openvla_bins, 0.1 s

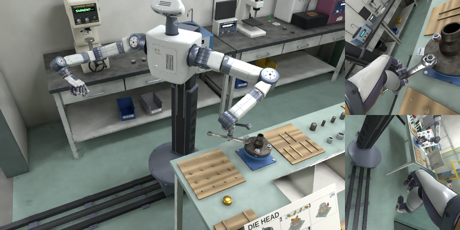R -563 -110 1639, -4 92 40, 98 11 -14, 22, tips 16 21 107, 17 72 108, 7 44 74, -10 40 66, -22 39 60. L 311 121 1474, 0 79 61, -33 58 -75, 15, tips 15 -33 124, 23 -62 125, 6 -62 125, -10 -43 56, -22 -42 51. Base. Camera 1906, -1 -79 -61

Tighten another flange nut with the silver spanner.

128 128 128 128 128 128 59 128 128 128 128 128 128 128 128 128 128 128 128 128 128 128 127 128 128 128 129 129 0 128 128 128 128 128 128 128 128 128 128 128 128 128 128 128 128 128 128
